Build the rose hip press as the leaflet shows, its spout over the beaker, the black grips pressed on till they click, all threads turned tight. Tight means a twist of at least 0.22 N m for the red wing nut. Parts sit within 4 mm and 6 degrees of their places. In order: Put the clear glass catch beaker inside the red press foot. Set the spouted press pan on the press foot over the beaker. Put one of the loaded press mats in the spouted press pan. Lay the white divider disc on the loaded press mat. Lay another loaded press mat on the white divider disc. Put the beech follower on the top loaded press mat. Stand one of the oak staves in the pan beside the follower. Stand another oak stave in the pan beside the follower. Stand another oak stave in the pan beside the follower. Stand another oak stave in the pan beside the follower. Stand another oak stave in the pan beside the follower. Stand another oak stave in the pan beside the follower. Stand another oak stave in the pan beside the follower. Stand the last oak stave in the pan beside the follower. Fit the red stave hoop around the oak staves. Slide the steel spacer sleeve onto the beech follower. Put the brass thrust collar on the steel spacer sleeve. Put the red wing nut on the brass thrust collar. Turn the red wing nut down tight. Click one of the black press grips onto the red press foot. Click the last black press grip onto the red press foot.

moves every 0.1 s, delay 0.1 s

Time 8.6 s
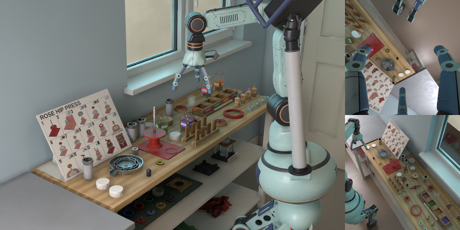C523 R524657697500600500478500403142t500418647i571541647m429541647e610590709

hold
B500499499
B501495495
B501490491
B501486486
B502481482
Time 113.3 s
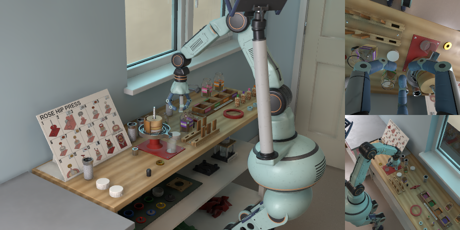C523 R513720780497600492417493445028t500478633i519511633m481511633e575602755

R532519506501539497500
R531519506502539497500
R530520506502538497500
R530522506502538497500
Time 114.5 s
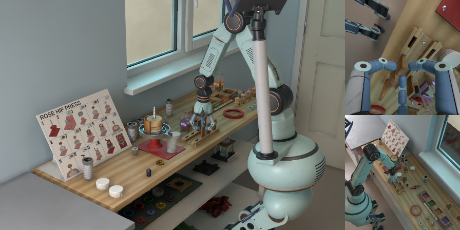C523 R541744785500600500420500560028t500478633i519511633m481511633e574605762

Rt500505500i496498500m505497500
hold
Rt500505500i496498500
Rt500504500i496497500m505497500
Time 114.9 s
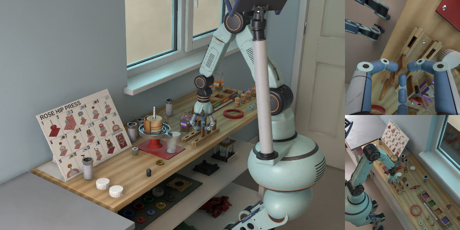C523 R541744785500600500420500560020t500482633i516510633m485509633e574605762

Rt500504500i496497500m505497500
Rt500504500i496497500m505497500
Rt500499500i495498500m505497500
Ri495497499m500500499
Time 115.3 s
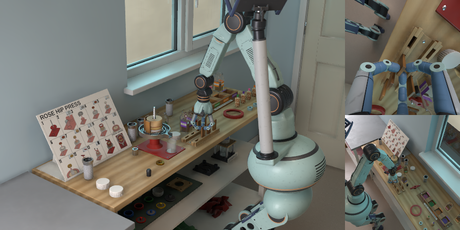C523 R540744785500600500420500560012t500485633i513507633m489507633e574605762

Ri495497499
Ri495497499
Rt500502499i500499499m501499499
Rt500504498i498498498m504497498
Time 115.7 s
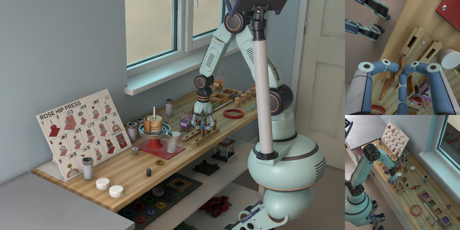C523 R540744785500600500420500560009t500483633i507505633m490507632e574605762

Rt500506497i496497496m507495496
Rt500506496i495496495m507495495
R500493500m505496497
R499481500500499500500t500506497i495496496m505496497
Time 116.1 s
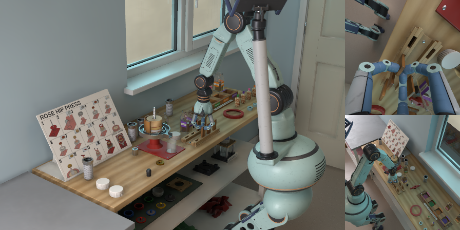C523 R540744785500600500420500560005t500485632i507505631m493505631e574605762

R492473498500490500500
R480470497499475500500
R470473496498464500500m505496496
R466479495498462500500
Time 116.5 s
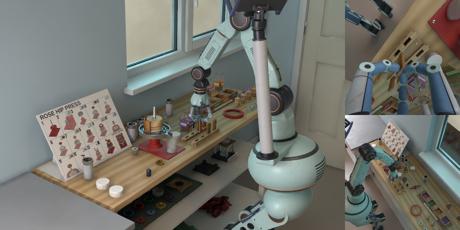C523 R535732784500600499407500538005t500485632i507505632m494505631e579600757

R465481495498461500500
R465483495498461501500
R465484495498461502500
R465485495498461502500
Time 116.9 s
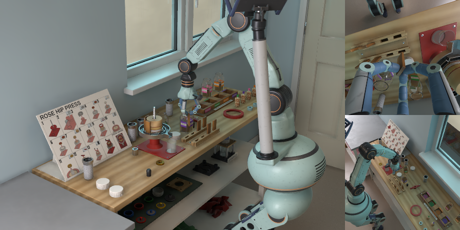C523 R519724782501600497402500479005t500485632i507505632m494505631e576601756

R464484495498461501500
R465485495498462502500
R465485495498461503500
R465485495498461503500
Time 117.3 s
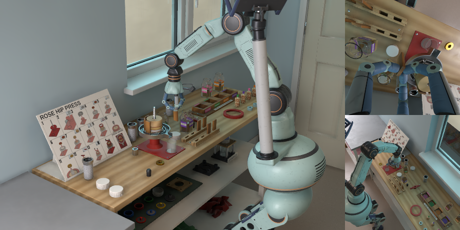C523 R505718780501600494426497433005t500485632i507505632m494505631e570604756

R464486495498462502500
R464487495498462503500
R466494495498463503500
R470506496498466503500
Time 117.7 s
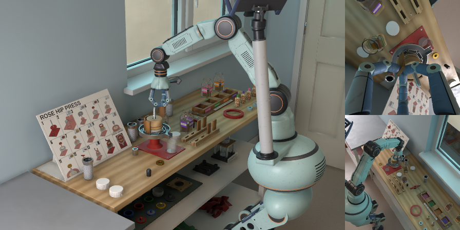C523 R489712777501600492476493403005t500485632i507505632m494505631e562610756

R478517497499476503500
R490525498500490502500
R499522499500498501500
hold
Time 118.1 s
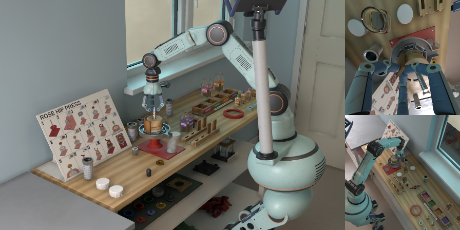C523 R480719776501600491512491401005t500485632i507505632m494505631e553617757

R501502501
hold
hold
R499500500499500501500
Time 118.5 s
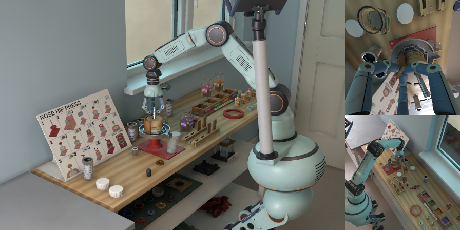C523 R480721776501600491512491401005t500485632i507505632m494505631e553618758

R499501501499500502500
R500503501
R500503500
R500504499
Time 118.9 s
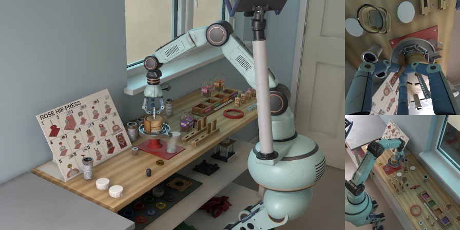C523 R480722776499599490512490401005t500485632i507505632m494505631e553618758

R500505499
hold
hold
hold
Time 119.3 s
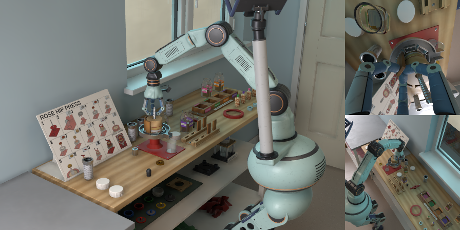C523 R480723776499599490512490401005t500485632i507505632m494505631e553618758

Rt500503499i497498498m502498498
Rt500499500i499500500m501500500
Rt500498500i502501500m498501500
Rt500496500i504502500m496502500
Rt500491500i511506500m489506500
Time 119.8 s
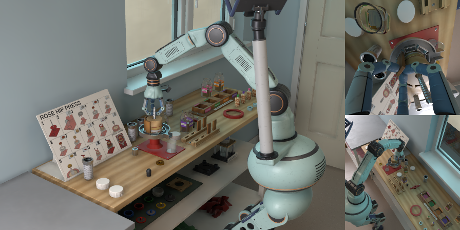C523 R480723776499599490512490401007t500484633i507506632m493506631e553618758

Ri511505501m490505501
Rt500497500i510504501m492503501
Rt500501500i507503501m495501501
Ri506502502
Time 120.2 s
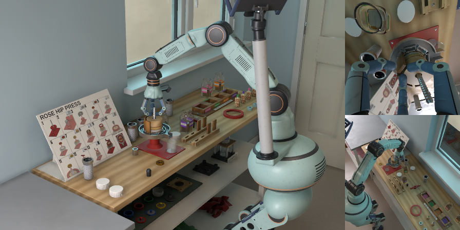C523 R480723776499599490512490401026t500476633i517510632m484511632e553618758

hold
R504496501499504500500
R510488503499510500500
R519486506500518500500i499500500
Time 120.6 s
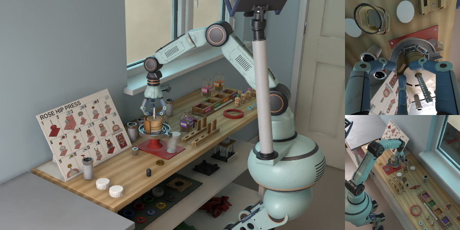C523 R481722776499599489510490401030t500478633i521512633m481511632e553617758

R530494508500528499500i497499499
R536504510499534498500
R537508510499535498500
R537509510499535498500
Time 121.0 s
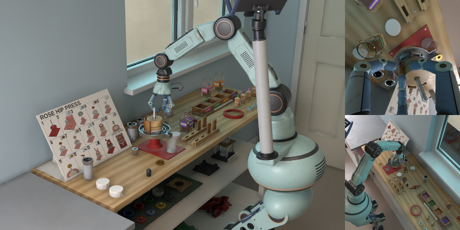C523 R492720780496599490471489405029t500478633i520511633m481511632e562610758

R537510510500535498500
R536511510500536498500
R536511510500536497500
R537511510500535497500
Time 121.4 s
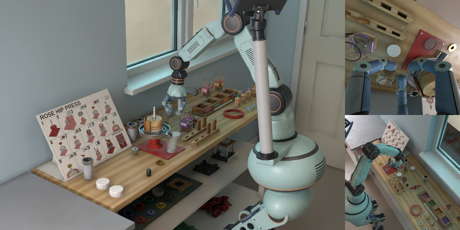C523 R509724784493599492425489434028t500478633i519511632m481511632e571605759

R537511510500535497500
R536510510500535497500
R536511510500535496500
R537512510501536496500
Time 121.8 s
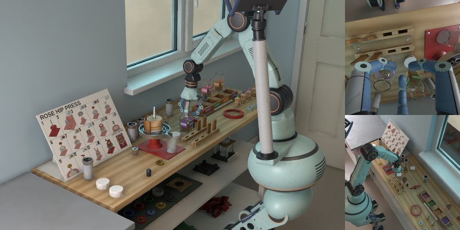C523 R525729789493600495402493482028t500478633i519511632m481511632e577602759

R537513510501536496500
R535515510501535496500
R534519510501535496500
R526522508501527497500
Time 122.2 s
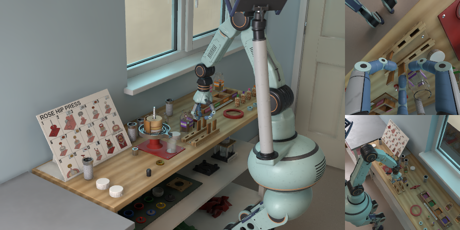C523 R541735793497600498407498536028t500478633i519511632m481511632e580601761

R513523504501514498500
R504518501501505499500
R500508500
hold
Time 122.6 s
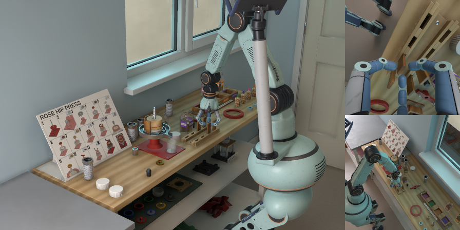C523 R548743796500600500419500559028t500478633i519511632m481511632e577604766

R500499500500500500500
hold
Rt500505500i496498500m504498500
hold
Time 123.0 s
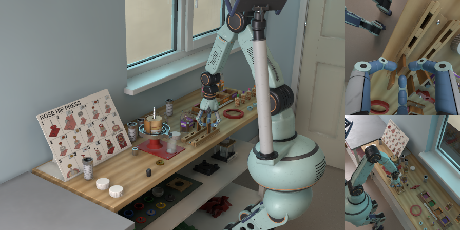C523 R548744796500600500420500560028t500478633i519511632m481511632e577605766

Ri496498500m504498500
Rt500504500i496498500m504498500
Rt500504500i496498500m504498500
Rt500504500i496497500m504498500
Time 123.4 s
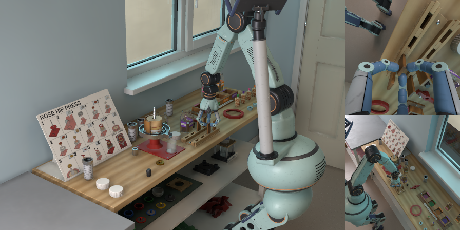C523 R548744796500600500420500560017t500484633i515509633m486508632e577605766

Rt500504500i496497500m504497500
Rt500499500i496497500m500499500
Rt500501498i498499498m502498498
Rt500504496i497498496m504497496
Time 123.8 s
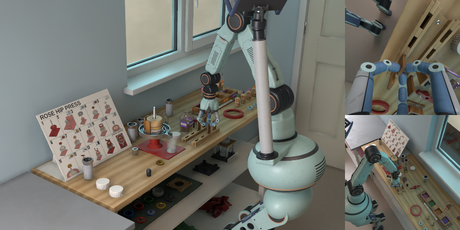C523 R548744796500600500420500560011t500485633i511506633m488507633e577605766

Rt500507496i495497495m507496495
Rt500506497i496497497m505496496
R500494500i497496498
R500483500m502495498
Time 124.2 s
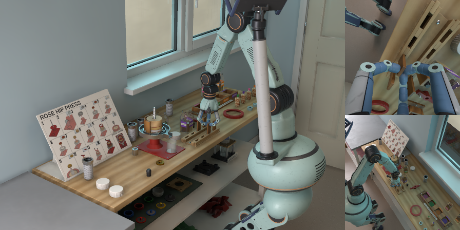C523 R548744796500600500420500560007t500487632i508507630m492507630e577605766

R491473497500493500500i499495498
R476468491499481501500
R463468487498471501500i497496497m503496497
R455472484498466501500
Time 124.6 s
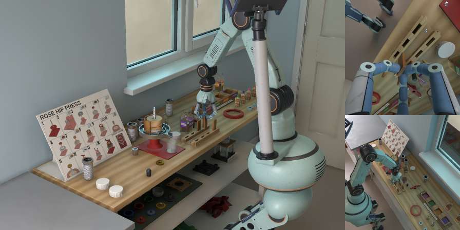C523 R541732793499600499410499543006t500486632i508506631m492507631e581600760

R451476483499464502500
R450477482499464503500
R451478482498464503500
R451478483499464503500
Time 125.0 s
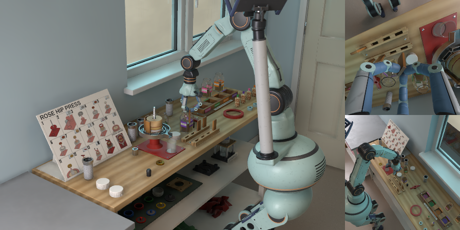C523 R520721785497600497401497489006t500486632i507507630m493507630e579600756

R450479483499464504500
R449480482499464504500
R454489483500466504500
R460504486500471504500
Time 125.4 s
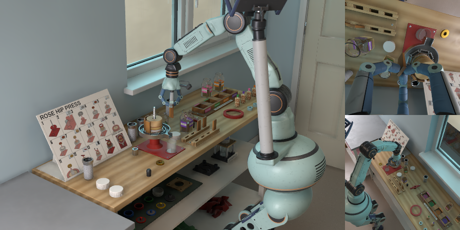C523 R498712777495600494421493439006t500486632i507507630m493507630e571603754

R473517491499481503500
R489524497500492501500
R498521499500498501500
R501510500
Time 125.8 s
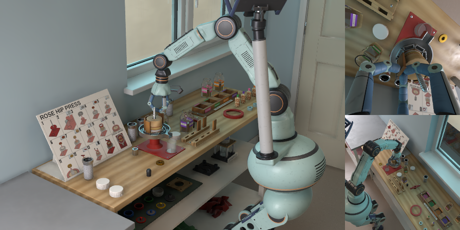C523 R488720774495600493438491422006t500486632i507507630m493507630e562609755

hold
hold
hold
R499501501501499500500
R499502501502499500500
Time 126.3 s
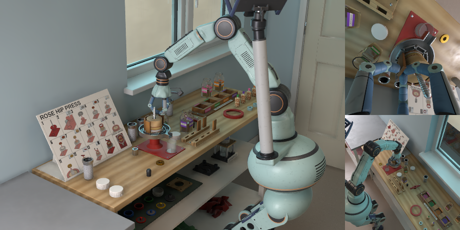C523 R488721774494600492438490422006t500486632i507507630m493507630e561610756

R499503500
R500503500
R500504500
R500505500
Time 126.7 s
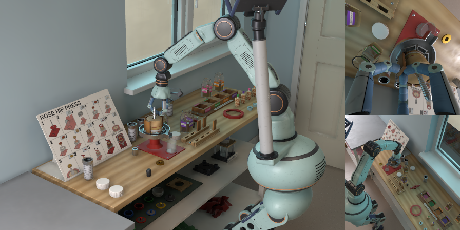C523 R488722774494600494439491421006t500486632i507507630m493507630e561610756

hold
hold
hold
Rt500503499i499498499m501498499
Rt500499500i499500500m501500500
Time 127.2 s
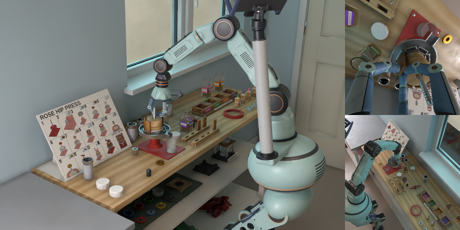C523 R488723774494600494439491421006t500486632i507507631m493507631e560611756

Rt500498500i502501500m498501500
Rt500496500i504502500m496502500
Rt500492500i510505500m490505500
Rt500492500i510504501m490504501
Rt500496500i507502502m493502502
